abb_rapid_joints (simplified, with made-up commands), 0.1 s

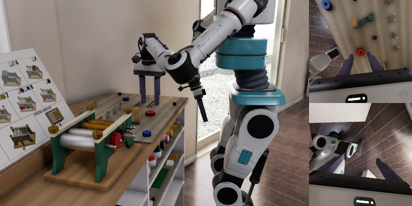R joints 55 57 -124 104 -111 40 -129, 163 -278 616, -30 14 -94, 4 -99 -16, 128. L joints 45 23 -60 102 51 -105 133, 409 90 814, 0 0 -100, 94 -34 0, 54. Torso joints 387. Base. Camera 215 1255 1175, 14 -94 -30, -99 -14 -2
T_ROB_R: MoveAbsJ [54.8,57.2,-124.3,104.0,-111.4,39.7,-128.8], v10, fine, tool0;
T_ROB_R: g_MoveTo 128.0;
T_ROB_L: MoveAbsJ [44.7,22.8,-60.0,102.3,50.5,-104.5,132.9], v10, fine, tool0;
T_ROB_L: g_MoveTo 54.3;
Set_torso [387.3];
Set_base [0.0,0.0,0.0];

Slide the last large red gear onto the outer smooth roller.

T_ROB_L: MoveAbsJ [43.3,22.6,-61.0,100.4,48.9,-102.1,131.9], v150, fine, tool0;
